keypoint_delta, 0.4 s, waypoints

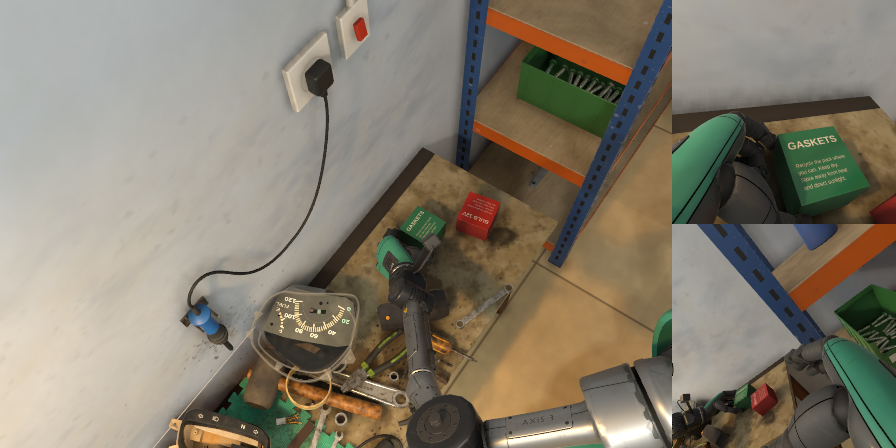R 537 912 583, -89 25 -38, -39 1 92, 96, tips 15 -12 123, 21 106 124, 4 106 125, -13 107 122, -28 104 102. L 23 1148 556, 46 72 52, 78 -6 -62, 43, tips 15 -6 124, 15 -85 125, 6 -44 70, -10 -40 63, -21 -40 56. Camera 1165, -11 88 47, 99 12 0

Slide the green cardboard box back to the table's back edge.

R500500500 L517500494464501538477499502t501485499i501516499m500500496r500500496l500500498
